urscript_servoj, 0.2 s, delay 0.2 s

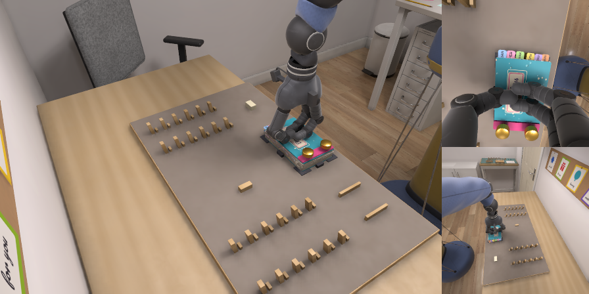R joints 115 29 -121 110 -66 15 -14, 715 -128 43, -2 0 -100, -100 -3 2, 0, tips 0 -7 153, 15 3 154, -15 3 154. Torso joints 619. Base. Camera 1160 328 571, -35 -66 -67, -87 50 -3
servoj([2.0037, 0.5123, -2.1111, 1.9196, -1.1542, 0.2601, -0.2444])
rq_move(255)
set_thumb([0.000, -0.007, 0.153])
set_index([0.015, 0.003, 0.154])
set_middle([-0.015, 0.003, 0.154])
set_torso([0.619])
set_base([0.000, 0.000, 0.0000])

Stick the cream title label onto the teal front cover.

servoj([2.0002, 0.5092, -2.1207, 1.9182, -1.1501, 0.2616, -0.2462])
set_thumb([0.000, -0.007, 0.156])
set_index([0.015, 0.004, 0.158])
set_middle([-0.015, 0.004, 0.158])
set_torso([0.616])
